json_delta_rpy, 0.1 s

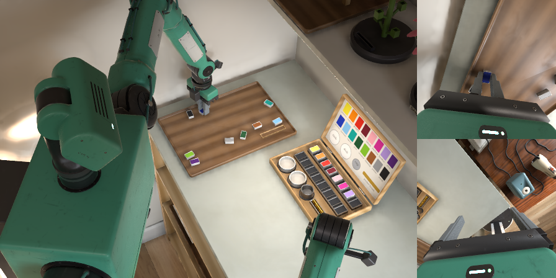R 541 51 237, 0 0 -100, 0 -100 0, 110. L 161 762 22, 0 -1 -100, 75 -66 1, 18. Camera 400 -592 1509, -11 63 -77, 99 12 -4

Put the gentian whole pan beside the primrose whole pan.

{"left": {"position": {"x": 1.5, "y": -1.2, "z": 7.3}, "grip": 0.00}}
